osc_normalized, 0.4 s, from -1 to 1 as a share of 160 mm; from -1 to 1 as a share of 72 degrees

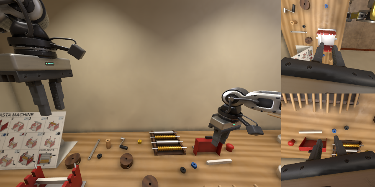R 460 -348 1059, 8 0 -100, -27 96 -2, 33. L 360 215 1269, 0 0 -100, -98 18 0, 24. Base. Head -2 15. Camera 133 -3 1366, 96 -3 -26, -3 -100 0

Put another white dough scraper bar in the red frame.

[0.103, -0.143, -0.220, 0.040, -0.006, -0.386, 0.46, 0.000, 0.000, 0.000, 0.000, 0.000, 0.000, 0.57, 0.000, 0.000, 0.000, 0.000, 0.000]
